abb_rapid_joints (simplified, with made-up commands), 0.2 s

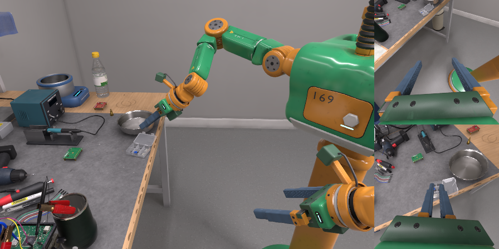R joints 3 104 -30 125 36 -71 -50, 334 -469 111, 37 -63 -68, -92 -32 -21, 12. L joints 112 41 -132 105 -18 35 -85, 338 5 137, -9 -76 -65, -99 12 1, 80. Torso joints 751. Camera 715 166 545, -57 -64 -51, -75 67 -1
T_ROB_R: MoveAbsJ [3.4,103.6,-30.5,124.6,35.6,-70.7,-50.0], v10, fine, tool0;
T_ROB_R: g_MoveTo 12.5;
T_ROB_L: MoveAbsJ [112.3,41.0,-131.8,105.4,-18.4,35.5,-85.2], v10, fine, tool0;
T_ROB_L: g_MoveTo 79.8;
Set_torso [750.6];

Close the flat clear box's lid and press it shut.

T_ROB_R: MoveAbsJ [3.7,103.9,-39.6,129.5,21.8,-72.3,-31.8], v200, fine, tool0;
T_ROB_L: MoveAbsJ [112.3,40.9,-131.8,105.3,-18.4,35.5,-85.2], v10, fine, tool0;
